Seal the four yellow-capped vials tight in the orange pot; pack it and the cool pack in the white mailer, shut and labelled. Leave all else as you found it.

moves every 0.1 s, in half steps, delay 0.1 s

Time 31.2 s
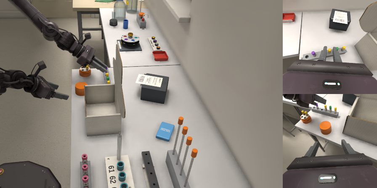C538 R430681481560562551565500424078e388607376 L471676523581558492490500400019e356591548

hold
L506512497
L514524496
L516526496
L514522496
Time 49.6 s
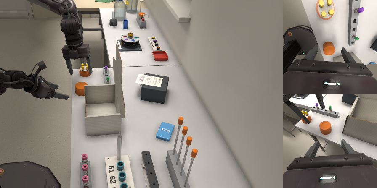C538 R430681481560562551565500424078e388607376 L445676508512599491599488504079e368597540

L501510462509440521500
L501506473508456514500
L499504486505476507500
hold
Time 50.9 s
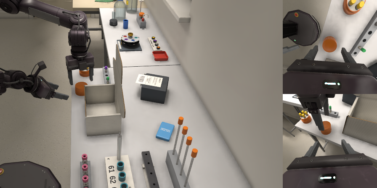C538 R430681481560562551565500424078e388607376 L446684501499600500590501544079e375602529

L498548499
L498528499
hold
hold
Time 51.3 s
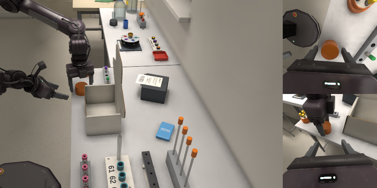C538 R430681481560562551565500424078e388607376 L446691501499600500590501544079e375602530

L498498499501500498460
L498498499501500498460
L498498496500500500460
hold
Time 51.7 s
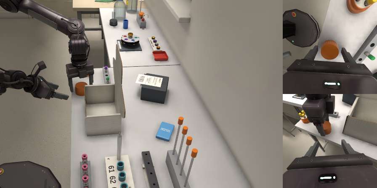C538 R430681481560562551565500424078e388607376 L446691501500600500590500544074e375601530

L498498499500500500460
L498498499500500500460
L498498499500500500490
L498498499500500500490
L498498499500500500490
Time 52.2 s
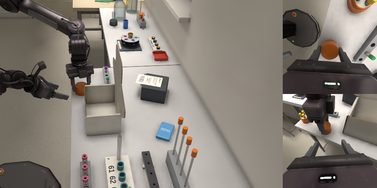C538 R430681481560562551565500424078e388607376 L446691501500600500590500544058e375601530

hold
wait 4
L500470504500496500500
L500444512500488500500
L499442527500458500500
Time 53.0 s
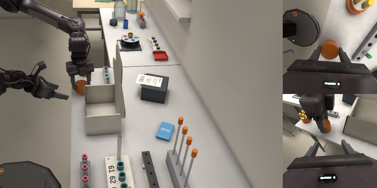C538 R430681481560562551565500424078e388607376 L446685502500600500588500548058e374602530

L498452540500426500500
L499458550500410500500
L501462556502408501500e488520445
L502462557502408501500e491524410
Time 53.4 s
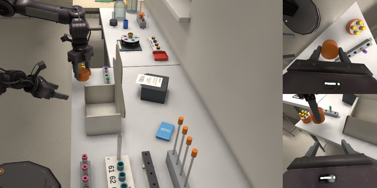C538 R430681481560562551565500424078e388607376 L446675513501600500543500590058e369605522

L500464557500408500500e491522391
L496468560502406501500e491512410
L495470562502406501500
L498474564502408501500
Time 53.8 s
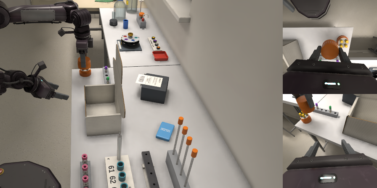C538 R430681480560562551565500424078e388607376 L446668527500600500473500596058e368609502

L502478565500408500500
L504480566501408498500
L502482565503412499500
L500484557502424501500
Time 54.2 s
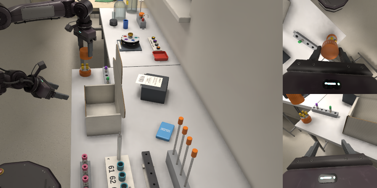C538 R430681481560562551565500424078e388607376 L446665540500600500422500563058e370608501

L499488543500440500500
L499492522501466498500
hold
hold
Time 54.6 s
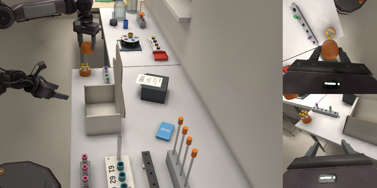C538 R430681481560562551565500424078e388607376 L446663548500600500405500530058e371608503

hold
L499498497500500500500
hold
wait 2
L491522472508500498500
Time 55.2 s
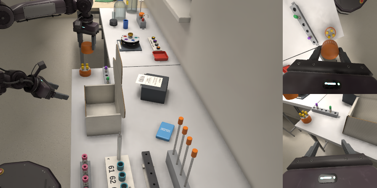C538 R430681481560562551565500424078e388607376 L447663548500600500405500530058e371608503

L486544448514500496500
L483554449514500496500
L489554464509500496500
L493556480506502497500
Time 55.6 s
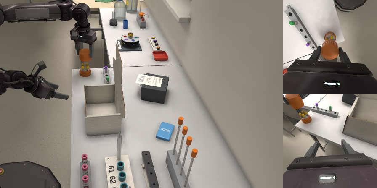C538 R429681481560562551565500424078e388607376 L444672539502600509405499530058e358608511

L498550492506502497500
L499528497
L498508496
hold
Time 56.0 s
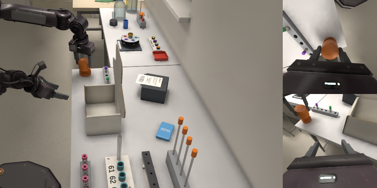C538 R430681481560562551565500424078e388607376 L444681538504599512405500531058e356607516

hold
hold
hold
hold
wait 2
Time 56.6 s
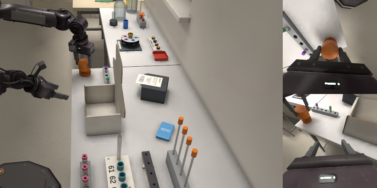C538 R430681481560562551565500424078e388607376 L444681537504599512405500531058e356607516

L498502499500498500500e507498508
L500506500
hold
hold
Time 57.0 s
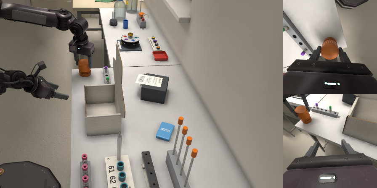C538 R430681481560562551565500424078e388607376 L444682538504599512405500530058e357607517

L500498504
L501498507498500499500
L501498507494500503500
L501500503488500505500
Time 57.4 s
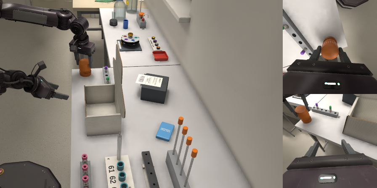C538 R430681481560562551565500424078e388607376 L444682539503599510405500530058e358607516

L500504500486500504500
L498506499486500504500
L498506496491500504500
L498506496
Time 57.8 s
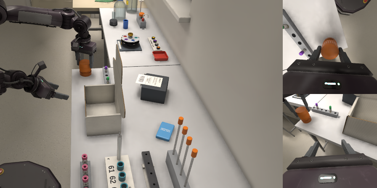C538 R430681481560562551565500424078e388607376 L444684540500600501405500530058e363608512

L498508499
L498508499
L498504499
hold
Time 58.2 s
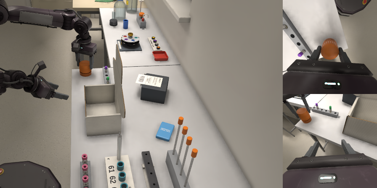C538 R429681480560562551565500424078e388607376 L444685540500600500405500530058e364608512

hold
L499506497501532498500
L499508497501566498500
L497508498502584501500
L497508498500594500500
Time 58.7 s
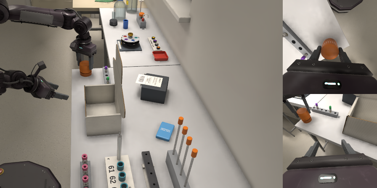C538 R429681480560562551565500424078e388607376 L444685539500600500419500559058e365607517

L497508498500600500500
L497508498502600501500e508480562
L497508498501600498500
L497508498500600500500
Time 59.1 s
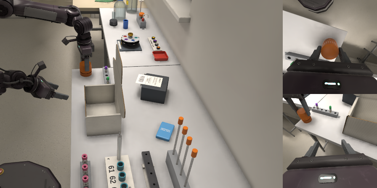C538 R430681480560562551565500424078e388607376 L445685539500600500480500598058e367603529

L497508498500598500500
L497508498500598500500
L497508498500600500500
L495508497500600500500
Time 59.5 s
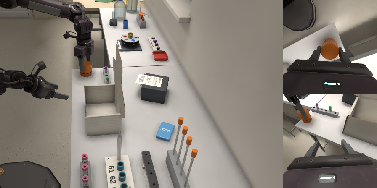C538 R430681481560562551565500424078e388607376 L445685540500600500552500586058e370598539

L495508497500600500500
L495508497500600500500
L495508497500600500500
L495508497500600500500
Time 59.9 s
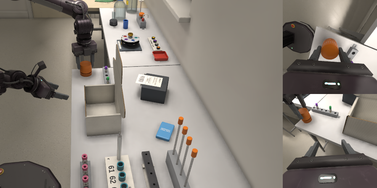C538 R430681481560562551565500424078e388607376 L445685540500600500596500527058e373592547

L495508497500600500500
L495508497500598500500
L495508497500600500500
L495508497500596500500e512486511
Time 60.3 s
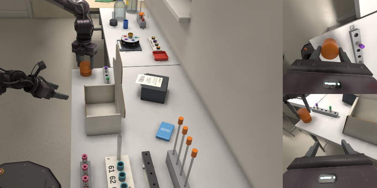C538 R430681481560562551565500424078e388607376 L445686540500600500589500455058e376587552

L493508496500580500500
L492508498500560500500
L492508498499534502500
hold
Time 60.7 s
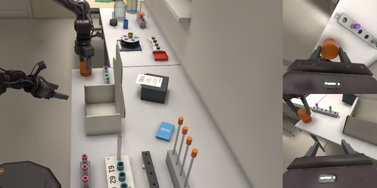C538 R430681481560562551565500424078e388607376 L445686540500600500554500416058e378584554

hold
R492478470500500500506 L493484496
R485458438 L495460493500498500500
R487444421501500498500 L502444476499480497500
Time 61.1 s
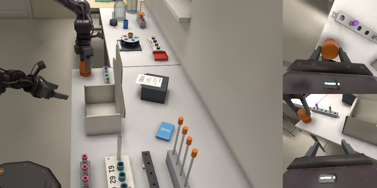C538 R429679478560562551565500424078e388607373 L444685539500600500552500415058e377584554

R495438416503496495500 L503444454499456495500
R516434419509486480500 L508448433497434494500
R534430427514476464500 L512452419493418492500
R547430433515470458500 L515454412491410492500
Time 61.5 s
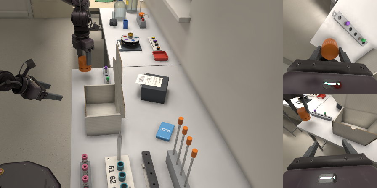C538 R429666461561556556568498427084e391599353 L446673531504600499575496434058e375584555

R555432439518468457500 L515454412488408493500
R568440453520468454500 L514452411488408493500e513522473
R580452469518468453500 L514454411485410494500e530500492
R578470492516470461500 L515456412482410495500e546484503
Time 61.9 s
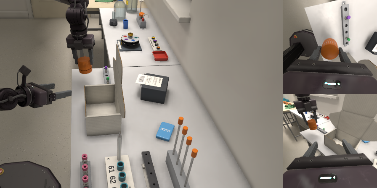C538 R443651448559524577581479445084e401584337 L450661509513599496599487507058e377590548

R568484506512476470500 L514460411480408495500e555480504
R537494507505488482500 L512464410480410495500e561480498
L511466407477410496500e562484485
R496498500501500498500 L512468406476410498500e556496470
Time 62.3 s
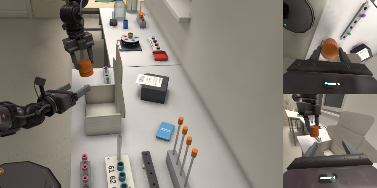C538 R456648448550509586583467455084e406584340 L453653489521598493572490569058e389586548

L510470405473410499500e552504458
L513470404471412498500e550506453
L515472409471416498500e542512446
L513476425475428500500e527520444
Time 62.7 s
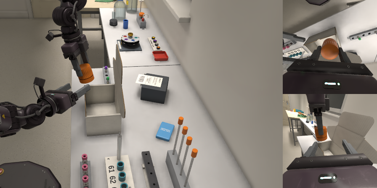C538 R455648448550508586583467455084e406585340 L456648470527596490520504598058e397587540

L509480440478444499500e513520450
L503488467487468499500
L496496491
hold
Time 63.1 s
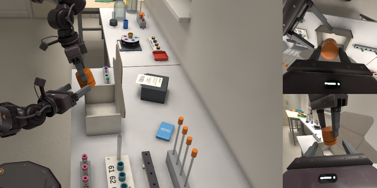C538 R455648448550508586583467455084e406585340 L458644457532594489479519596058e401590530

L498498503
L499498502500498500500
hold
R499498502 L497498501
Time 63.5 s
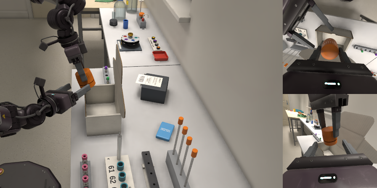C538 R455648448550508586583467455084e406585340 L458644457532594489478519596058e401591530

R498498503
hold
hold
hold
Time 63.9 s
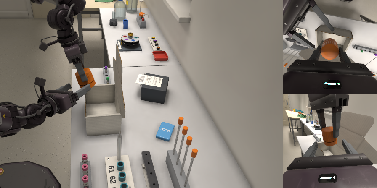C538 R455648448550508586583467455084e406585340 L458644457532594489478519596058e401591530

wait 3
R513510521
R527520541
R531514550
R527506545
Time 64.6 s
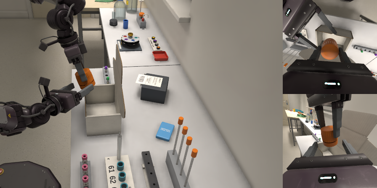C538 R459651454550508586583467455084e408589346 L458644457532594489478519596058e401591530

R515502527498502499500
hold
hold
R496498500500500500460
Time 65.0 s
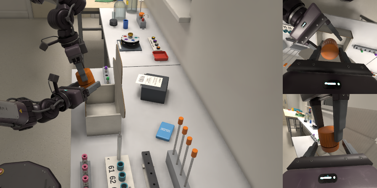C538 R462651459551508586582466455084e409591349 L458644457532594489478519596058e401591530

R497498501500500500460
R499498502500500500460
hold
R497500501500500500460
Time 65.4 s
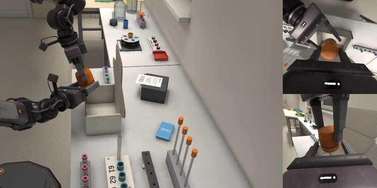C538 R462651459551508586582466455063e409591349 L458644457532594489478519596058e401591530

R497500501500500500460
R497500501500500500490
R497498501500500500490
R497498501500500500490
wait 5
L497498501509530496500
